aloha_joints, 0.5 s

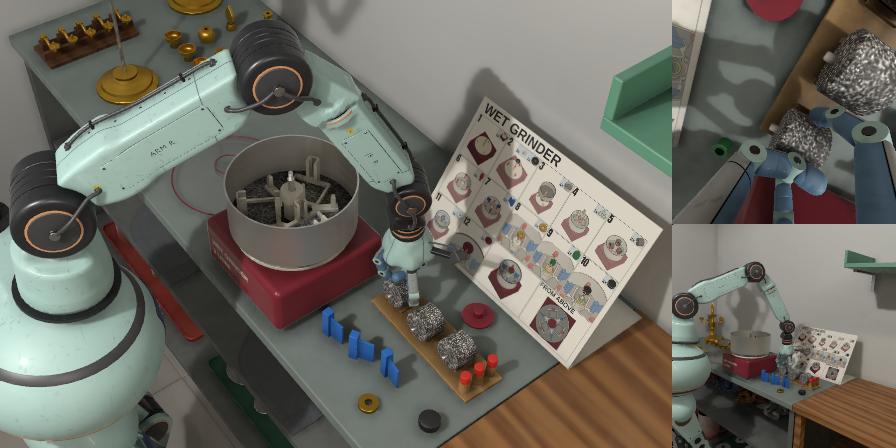R joints 23 52 93 9 26 152, 511 -211 49, 9 0 -100, -100 4 -9, 53, tips 0 28 103, 33 18 147, -33 18 148. Torso joints 312. Base. Camera -258 -1009 1365, 41 55 -73, 80 -60 0
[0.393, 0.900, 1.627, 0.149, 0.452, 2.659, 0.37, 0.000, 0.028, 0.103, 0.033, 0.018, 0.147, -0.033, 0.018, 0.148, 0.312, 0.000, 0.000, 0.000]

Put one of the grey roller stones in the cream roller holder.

[0.394, 0.858, 1.643, 0.140, 0.478, 2.667, 0.26, 0.000, 0.028, 0.103, 0.017, 0.016, 0.143, -0.017, 0.015, 0.144, 0.312, 0.000, 0.000, 0.000]
